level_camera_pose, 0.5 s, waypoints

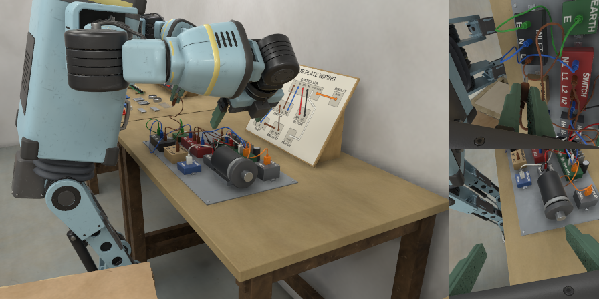R 27 262 888, -32 72 62, 89 0 46, 100. L -170 341 1397, -32 90 -30, 93 36 9, 10. Base. Camera 518, 0 35 94, 100 0 0
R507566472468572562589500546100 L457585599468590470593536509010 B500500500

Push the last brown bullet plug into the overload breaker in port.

R507565472468572562589500546100 L458596576480576438597506476000
